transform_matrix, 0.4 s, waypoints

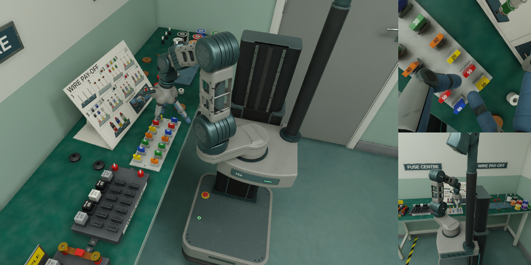R -10 -390 88, 0 -19 -98, -100 0 0, 20, tips 0 -20 157, 124 0 138, 0 19 158, -124 0 138. Base. Camera 839 -46 869, -70 -14 -70, -24 97 5
matrix: -0.004 -1.000 0.003 -0.010 -0.982 0.003 -0.191 -0.390 0.191 -0.003 -0.982 0.088; gripper: 0.020; thumb: 0.000 -0.020 0.157; index: 0.124 0.000 0.138; middle: 0.000 0.019 0.158; ring: -0.124 0.000 0.138
base: 0.000 0.000 0.000

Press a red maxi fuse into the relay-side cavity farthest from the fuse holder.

matrix: -0.001 -1.000 0.002 -0.009 -0.982 0.000 -0.191 -0.404 0.191 -0.002 -0.982 0.070; middle: 0.000 0.019 0.157
